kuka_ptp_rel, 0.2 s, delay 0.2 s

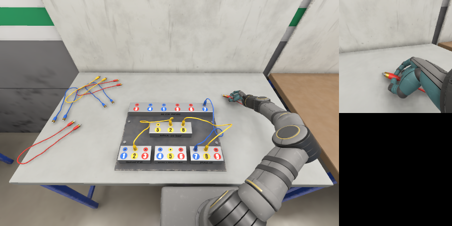R joints 54 71 42 65 30 22 -29, 665 -188 16, 36 65 -67, 88 -48 0, 1, tips 15 31 90, 15 52 91, 6 37 53. Torso joints 523. Base. Head 0 50. Camera 17 158 651, 64 0 -77, 0 -100 0

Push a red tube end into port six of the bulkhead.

PTP_REL {A1 -0.06, A2 0.04, A3 -0.05, A4 -0.12, A5 0.00, A6 0.06, A7 0.04}
GRIP(3.8)
SET_thumb({thumb_x 0.0, thumb_y -2.6, thumb_z 0.5})
SET_index({index_x -0.1, index_y 3.0, index_z 0.5})
